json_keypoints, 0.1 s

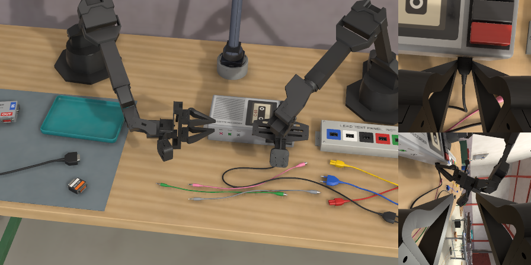R 413 6 137, -21 98 -6, 2 6 100, 33. L 335 183 39, -42 -7 -90, -9 99 -4, 19. Camera 1670 236 1368, -70 -14 -70, -20 98 0
{"right": {"points": [438.3, -110.6, 143.2, 412.2, 4.9, 110.4, 413.2, 8.1, 162.9]}, "left": {"points": [385.6, 192.1, 147.2, 333.0, 202.7, 38.1, 336.6, 164.1, 39.5]}}

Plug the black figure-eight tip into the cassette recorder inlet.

{"right": {"points": [438.2, -110.6, 143.2, 412.2, 4.9, 110.4, 413.2, 8.0, 162.9]}, "left": {"points": [385.5, 192.4, 147.2, 332.0, 213.3, 37.7, 337.7, 153.8, 39.9]}}
